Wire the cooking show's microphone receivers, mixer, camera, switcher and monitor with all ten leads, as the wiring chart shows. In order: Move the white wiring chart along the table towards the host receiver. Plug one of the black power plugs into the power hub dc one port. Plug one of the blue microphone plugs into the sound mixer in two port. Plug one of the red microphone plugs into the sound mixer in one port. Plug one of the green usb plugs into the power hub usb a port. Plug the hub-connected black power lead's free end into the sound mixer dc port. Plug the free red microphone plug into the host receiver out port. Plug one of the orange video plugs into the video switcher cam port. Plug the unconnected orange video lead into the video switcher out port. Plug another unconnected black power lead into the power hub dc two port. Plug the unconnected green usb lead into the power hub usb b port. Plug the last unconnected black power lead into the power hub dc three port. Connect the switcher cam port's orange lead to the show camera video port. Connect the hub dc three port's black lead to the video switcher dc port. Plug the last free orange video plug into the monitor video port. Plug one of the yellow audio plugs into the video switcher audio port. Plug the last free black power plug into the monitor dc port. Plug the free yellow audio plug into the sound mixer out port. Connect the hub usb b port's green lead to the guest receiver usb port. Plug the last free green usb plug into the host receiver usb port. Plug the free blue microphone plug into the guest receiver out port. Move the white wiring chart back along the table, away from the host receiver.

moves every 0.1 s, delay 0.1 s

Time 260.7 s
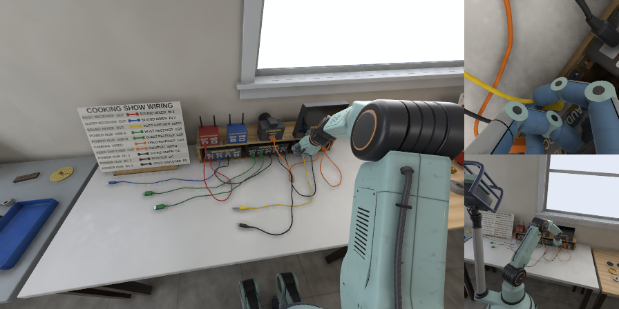C544 R587639394495592538488462592016t500528599i509494627m492494627e565535301 E492545

R500500507t500500501i493505499
R501500502
R501500497
R502501494
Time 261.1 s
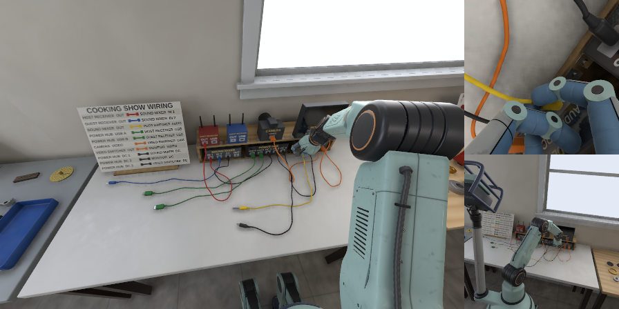C544 R587639394495592539488461591016t500528599i509494628m492494628e565534300 E492545

R502501492
R501501494t500500502i492501497m507501496
Rt500500499i492499495
Rm507498495
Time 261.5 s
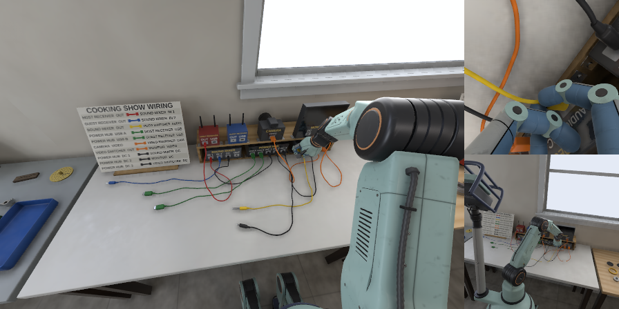C544 R588639391495592539488461591014t500528600i509500630m492501630e565533299 E492545

Ri492499495m507499495
Rt500490513i501504502m498504502
R501500497t500463532i507508503m493508503
R502500495t500459531i508509503m492509503
R501500496i507509501m493507501
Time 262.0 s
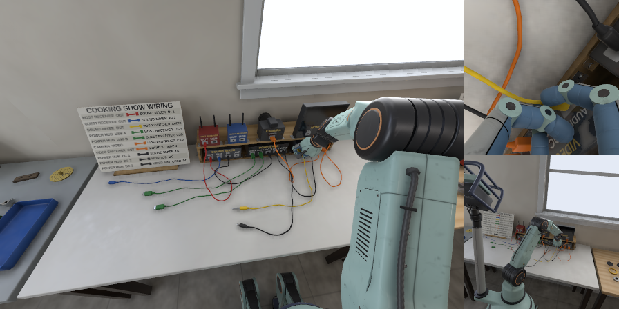C544 R588639390495592539488461591006t500508621i512505632m488506632e565532299 E492545

R500498496t500480508i502503500m498502500
R501491494499498500500t500486505i499499499m501499499
R501483490499495500500t500489505
R499479479498490499500t500493503
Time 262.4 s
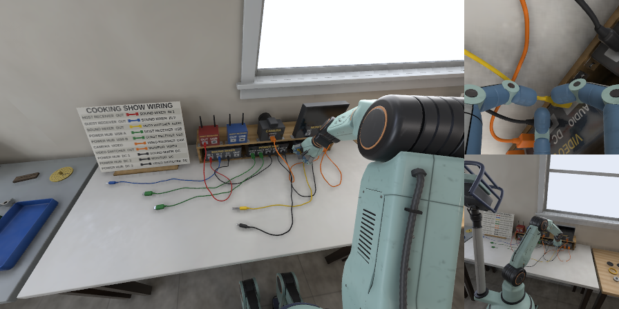C544 R588636388494592538486461591020t500481633i515510633m485509633e565529296 E492545

R495480467497486498500t500502500
R485485463497484498500t500505498
R474491464496483498500t500506498
R468496465496482498500
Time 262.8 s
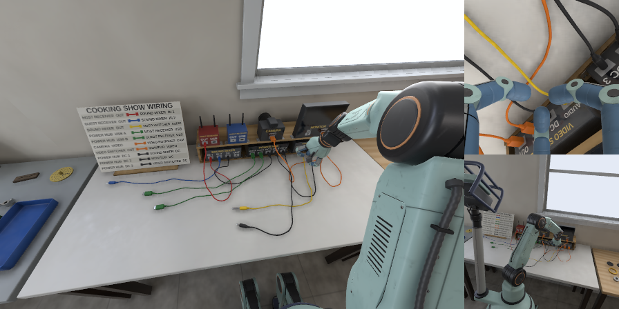C544 R583629374489594533467465587019t500481634i515509632m486508632e561520286 E492545

R466498465497482498500
R466499465497482499500
R466500465497482500500
R466501465497482500500
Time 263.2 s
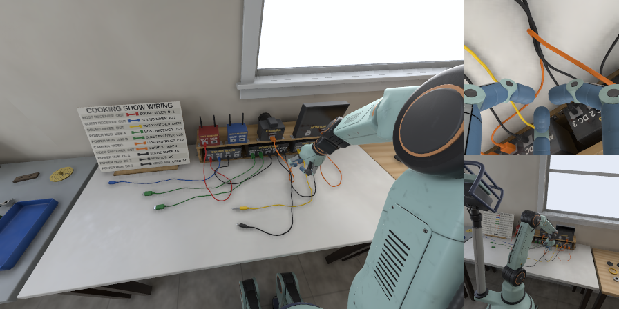C544 R569628359484595526443469576017t500483633i514508632m486508632e555514276 E492545

R466500465497482500500
R467500465498482501500
R467500465498482501500
R466500466498482502500
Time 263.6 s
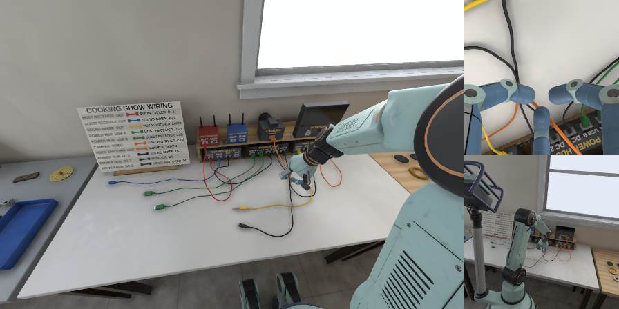C544 R554628343478596518425471559017t500483633i514508632m486508632e551510267 E492545

R466500466499482502500
R467500466499482502500
R466501466499482502500
R466501466500483503500
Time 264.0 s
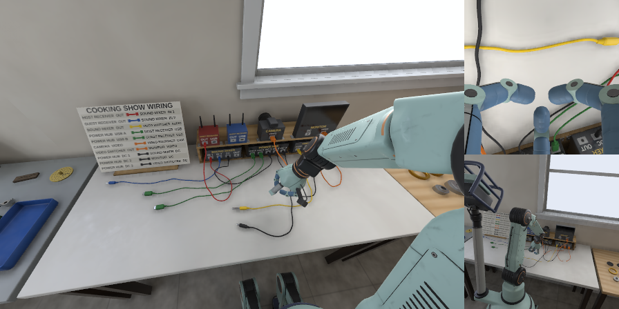C544 R538628328472595510412470537017t500483633i514508632m486508632e548507258 E492545

R467502466500483504500
R467504466500482504500
R467508468500482504500
R470516471501484504500
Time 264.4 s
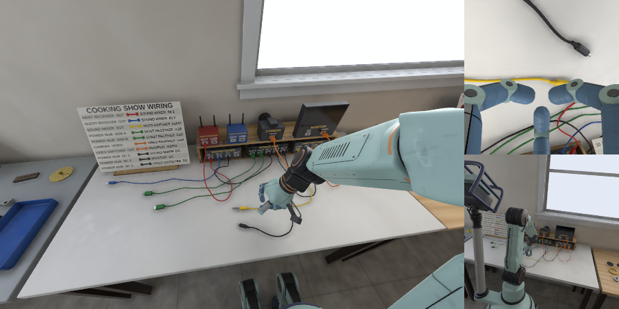C544 R523629313466594503407466512017t500483633i514508632m486508632e548506252 E492545

R476522476501485504500
R485523485501489503500
R493520495500494502500
R498512498500497501500
